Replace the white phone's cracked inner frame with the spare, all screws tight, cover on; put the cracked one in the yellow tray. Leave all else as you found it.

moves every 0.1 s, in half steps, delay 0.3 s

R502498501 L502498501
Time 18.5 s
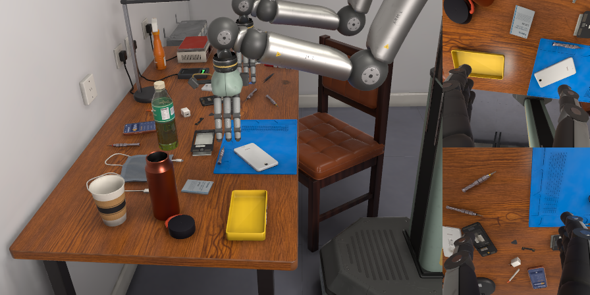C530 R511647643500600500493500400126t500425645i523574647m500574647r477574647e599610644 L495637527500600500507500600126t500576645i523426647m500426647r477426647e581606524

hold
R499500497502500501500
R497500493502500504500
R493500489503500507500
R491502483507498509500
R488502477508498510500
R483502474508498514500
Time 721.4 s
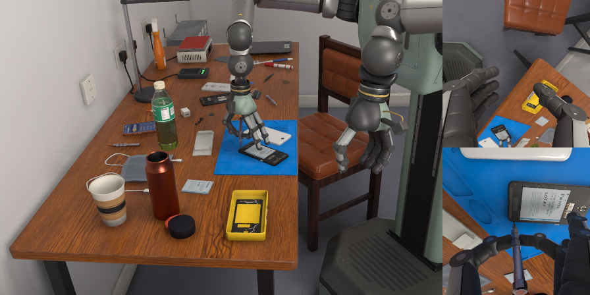C530 R501674574492600495558500419005t500487629i523581644m500510631r477581644e514581647 L563635465484598493411483459053t500536645i523466646m500466646r477466646e641552442

R496502502500620500500e499468458
R498502503500620500500e498484464
R498502503500618500500t500521483m500467469e498488471
R499502506500618500500e499494478
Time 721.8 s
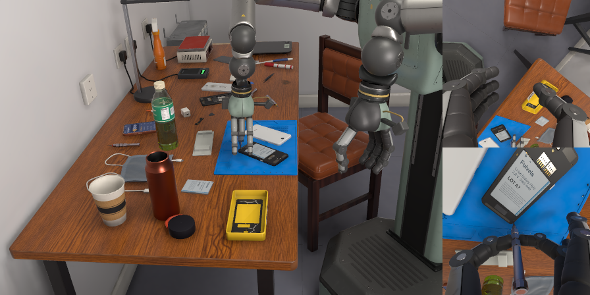C530 R500674574491600501484500401005t500487629i523581644m500510631r477581644e513574639 L563636465484598493411483459053t500536645i523466646m500466646r477466646e641552442

R499502506500618500500
R500502504500582500500
R501502503500536500500
hold
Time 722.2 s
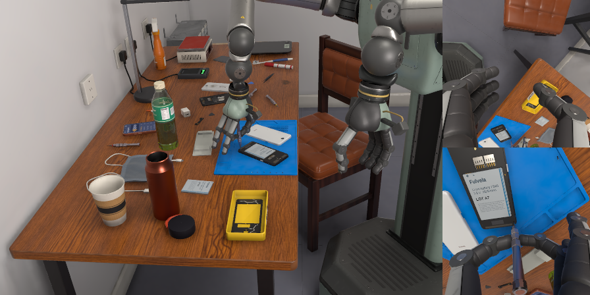C530 R500674574495600508413500450005t500487629i523581644m500510631r477581644e513573635 L563636464484598493411483459053t500536645i523466646m500466646r477466646e641552442

hold
hold
hold
R501494503
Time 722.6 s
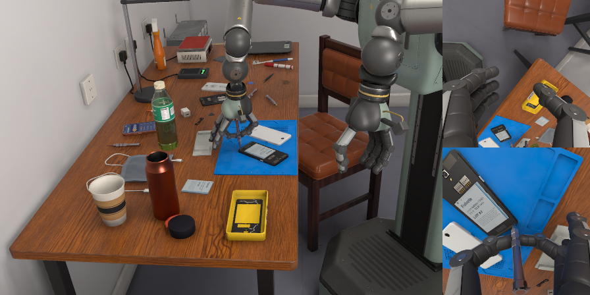C530 R500674574498600509403500475005t500487629i523581644m500510631r477581644e513574635 L563636465484598493411483459053t500536645i523466646m500466646r477466646e641552442

R501486503500490500500e503486499
R501486498500450500500e504480498
R504492498500406500500e504480500
R505498499500384500500e505482508
R504498500498384499500
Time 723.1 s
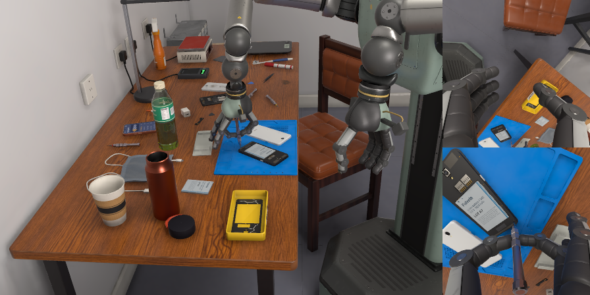C530 R499672575497600509405500468005t500487629i523581644m500510631r477581644e513572635 L563636465484598493411483459053t500536645i523466646m500466646r477466646e641552442

R503498499498382499500e505486519
R504500500500382500500
R506498501500382500500e506486517
R505498503500382500500
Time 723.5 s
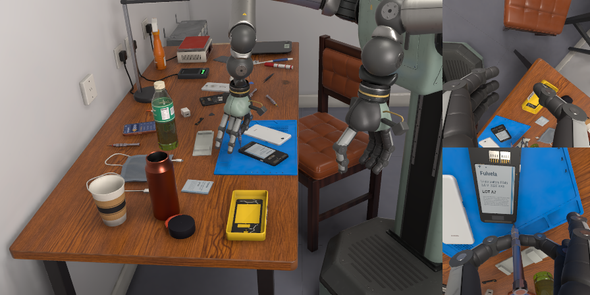C530 R500672574491600502472500404005t500487629i523581644m500510631r477581644e514568638 L563635465484598493411483459053t500536645i523466646m500466646r477466646e641552442

R505498503498382499500e508486518
R505500503498382499500
R504498505500380500500
R502498504500380500500e504486500
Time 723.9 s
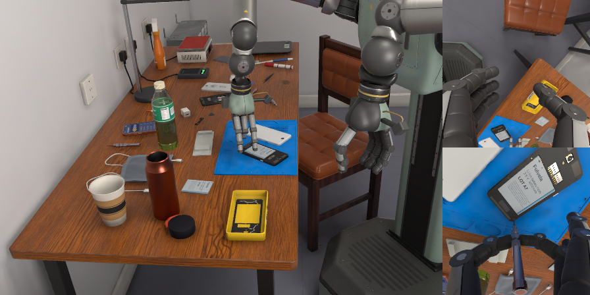C530 R501672574492600496547500412005t500487629i523581644m500510631r477581644e516565642 L563636465484598493411483459053t500536645i523466646m500466646r477466646e641552442

R501498505500380500500
R501498505499384502500
R501500505498386499500e500498493
R500498504498386499500e495512492
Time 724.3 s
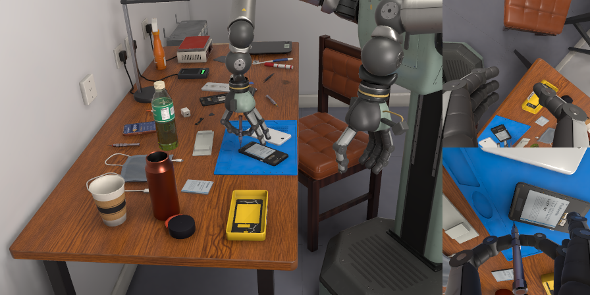C530 R501672574498600491598500482005t500487629i523581644m500510631r477581644e517562643 L563635465484598493411483459053t500536645i523466646m500466646r477466646e641552442

R499498506500386500500e493516489
R498498503500386500500e491516483
R499498502500384500500e491518480
R497498501499382502500e491518480
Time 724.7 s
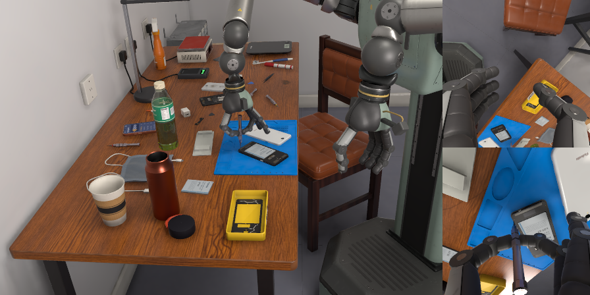C530 R502672575506600493578500562005t500487629i523581644m500510631r477581644e517563643 L563636465484598493411483459053t500536645i523466646m500466646r477466646e641552442

R498500503500382500500e490520478
R498500503500382500500
R498500499500380500500
R497498498500382500500e501488468
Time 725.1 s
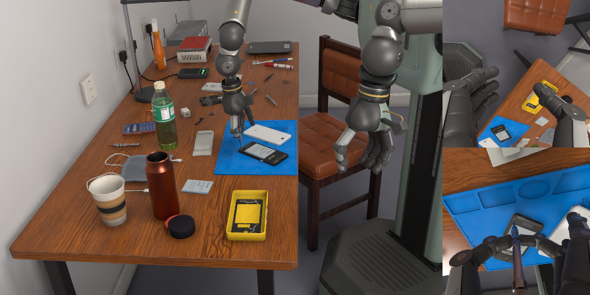C530 R501672576509600500503500600005t500487629i523581644m500510631r477581644e515567639 L563635465484598493411483459053t500536645i523466646m500466646r477466646e641552442

R499496497500380500500e499498474
R500498500500384500500
R500498500500420500500
R500498500500470500500
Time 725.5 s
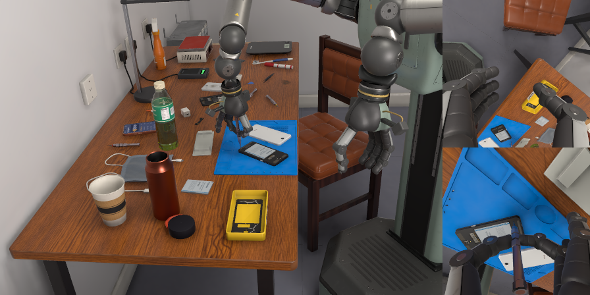C530 R500672575505600508417500556005t500487629i523581644m500510631r477581644e515565633 L563636464484598493411483459053t500536645i523466646m500466646r477466646e641552442

hold
R502498501498500499500
hold
hold
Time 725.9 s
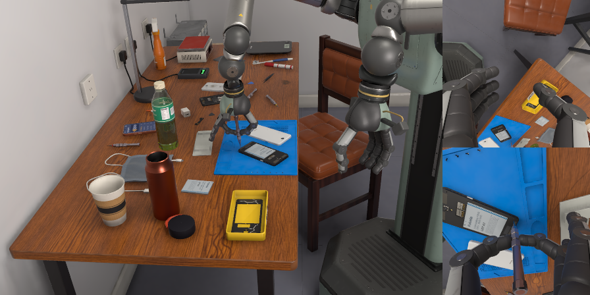C530 R500672575502600509403500523005t500487629i523581644m500510631r477581644e515563631 L563636465484598493411483459053t500536645i523466646m500466646r477466646e641552442

R502508501
R502516501499500502500
hold
R501502503500508500500
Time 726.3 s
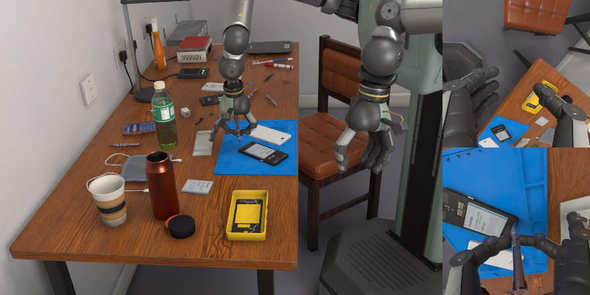C530 R500672575502600509403500523005t500487629i523581644m500510631r477581644e515564631 L563635465484598493411483459053t500536645i523466646m500466646r477466646e641552442

R502502504500550500500
R504502505500594500500
R503502507500616500500
R506502506500620500500
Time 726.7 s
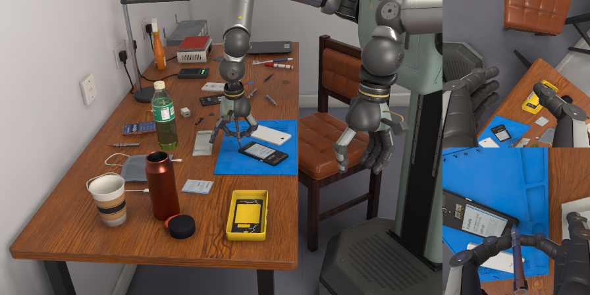C530 R500674575502600508404500530005t500487629i523581644m500510631r477581644e514566632 L563635465484598493411483459053t500536645i523466646m500466646r477466646e641552442

R507502504500618500500e497526528
R507502504500620500500e499522532
R506502501500620500500
R506502501500618500500
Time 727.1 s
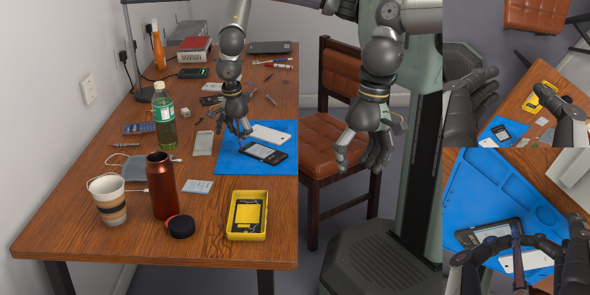C530 R500674576508600503459500591005t500487629i523581644m500510631r477581644e514571639 L563636465484598493411483459053t500536645i523466646m500466646r477466646e641552442

R506504501500618500500
R505502499500620500500e501522522
R505502499500620500500
R504504498500620500500
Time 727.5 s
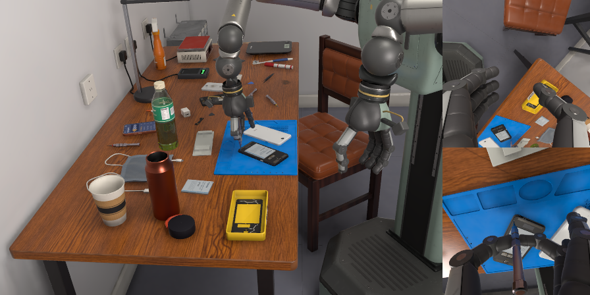C530 R501674575507600495555501584005t500487629i523581644m500510631r477581644e514577646 L563635465484598493411483459053t500536645i523466646m500466646r477466646e641552442

R504502498501620498500e499516509
R504502498501618498500
R502502497500618500500
R501502498500618500500e496512491
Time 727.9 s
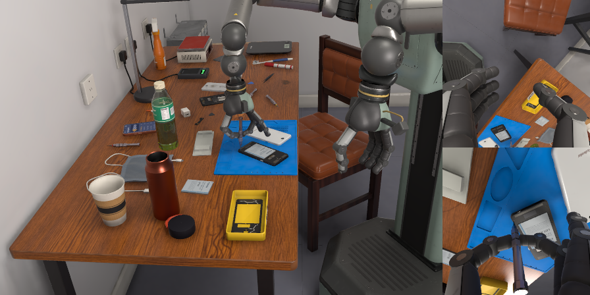C530 R502674574500600491600500510005t500487629i523581644m500510631r477581644e514580649 L563636465484598493411483459053t500536645i523466646m500466646r477466646e641552442

R501502498500620500500e495496476
R499502497500620500500e495482469
R498502499500620500500e495478465
R497502501500620500500e497468461
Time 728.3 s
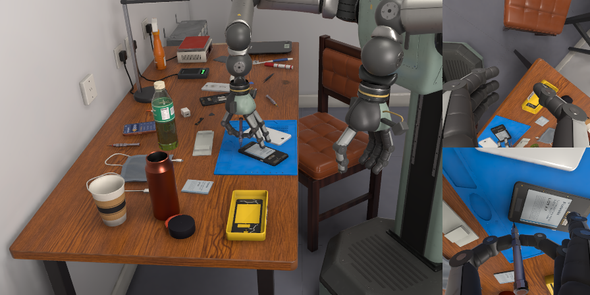C530 R501674574494600493578500437005t500487629i523581644m500510631r477581644e514582648 L563636465484598493411483459053t500536645i523466646m500466646r477466646e641552442

R497502501500620500500e499462458
R498502503500620500500e499476462
R498502503500618500500e498486471
R497502505500620500500e498494476
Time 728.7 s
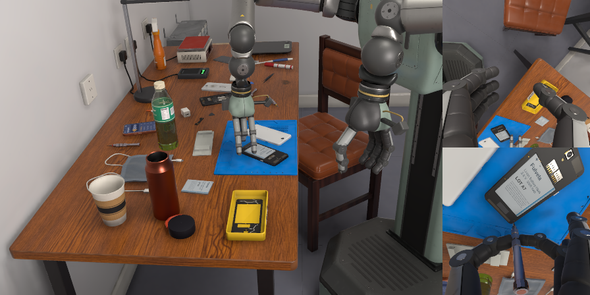C530 R500674574491600501489500401005t500487629i523581644m500510631r477581644e513575640 L563636465484598493411483459053t500536645i523466646m500466646r477466646e641552442

R499502506500620500500
R500502504500612500500e496512491
R501502505500570500500
R502502504500526500500e501494491
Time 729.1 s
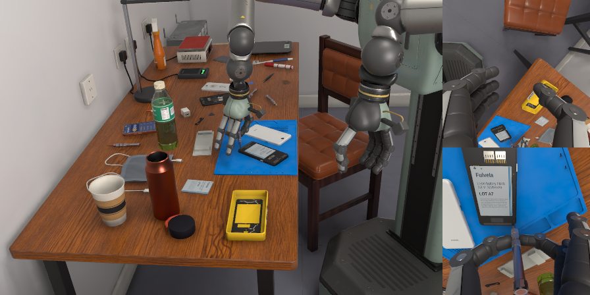C530 R500674574495600507416500446005t500487629i523581644m500510631r477581644e513574635 L563636465484598493411483459053t500536645i523466646m500466646r477466646e641552442

hold
hold
hold
R501494503
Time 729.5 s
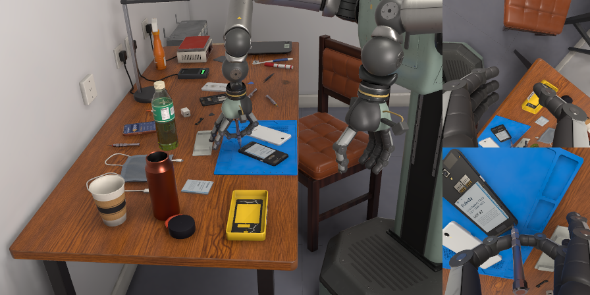C530 R500674575498600508403500475005t500487629i523581644m500510631r477581644e513573635 L563636465484598493411483459053t500536645i523466646m500466646r477466646e641552442

R502486501500492500500
R501488498500450500500
R504494498500406500500
R504496498500386500500e504484509
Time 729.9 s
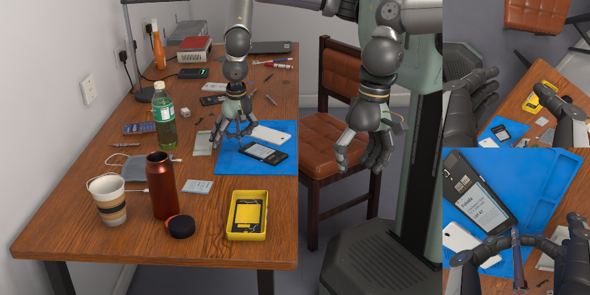C530 R500673575498600508403500474005t500487629i523581644m500510631r477581644e513572635 L563636465484598493411483459053t500536645i523466646m500466646r477466646e641552442

R504498500500384500500
R504498500498384499500e506482513
R504500500498382499500
R504498500500380500500
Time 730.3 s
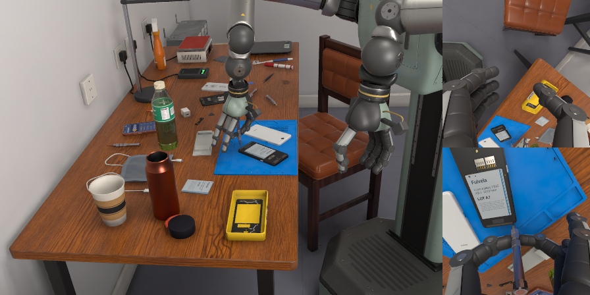C530 R500672574492600505451500413005t500487629i523581644m500510631r477581644e514569636 L563635465484598493411483459053t500536645i523466646m500466646r477466646e641552442

R505498503500380500500e507486516
R505498503498380499500
R505498503498382499500e506486513
R504498505500382500500
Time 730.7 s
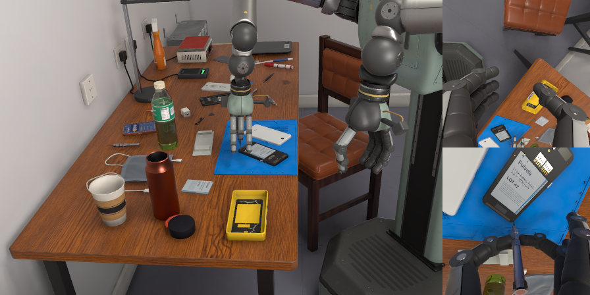C530 R501672573491600498526500404005t500487629i523581644m500510631r477581644e515566641 L563636465484598493411483459053t500536645i523466646m500466646r477466646e641552442

R504498505500382500500
R501500505500382500500e505486496
R501498505499384502500
R501498505500386500500e499500495
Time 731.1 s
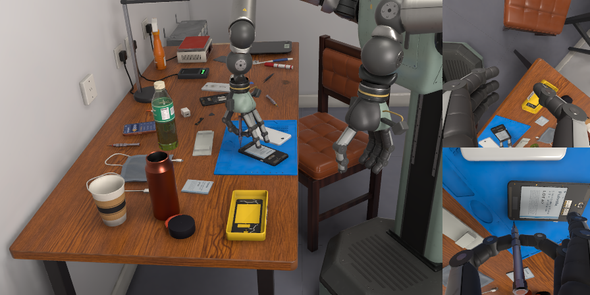C530 R502672574497600492591500460005t500487629i523581644m500510631r477581644e517563643 L563635465484598493411483459053t500536645i523466646m500466646r477466646e641552442

R500498504500386500500e493514496
R500500504498386499500e492520493
R500500504500386500500e492520490
R498498503500386500500e491520483
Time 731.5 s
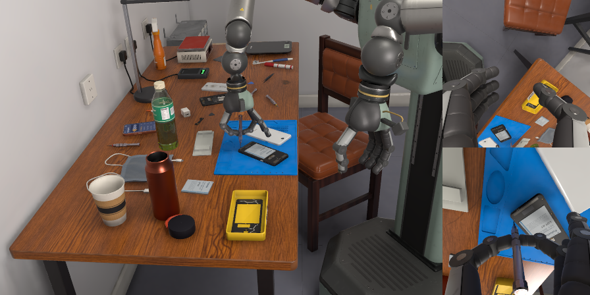C530 R502672575504600493585500552005t500487629i523581644m500510631r477581644e517562642 L563635465484598493411483459053t500536645i523466646m500466646r477466646e641552442

R499498502500384500500e491518480
R497498501500382500500e491520480
R496498502500382500500
R497500501500382500500
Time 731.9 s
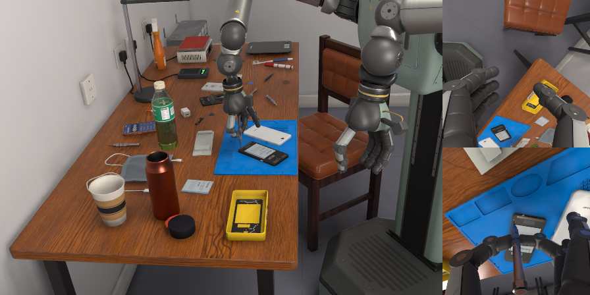C530 R501672576508600499515500599005t500487629i523581644m500510631r477581644e515566640 L563635465484598493411483459053t500536645i523466646m500466646r477466646e641552442

R498498499500380500500e498494471
R498498499500380500500
R498498499500382500500
R499498497500418500500
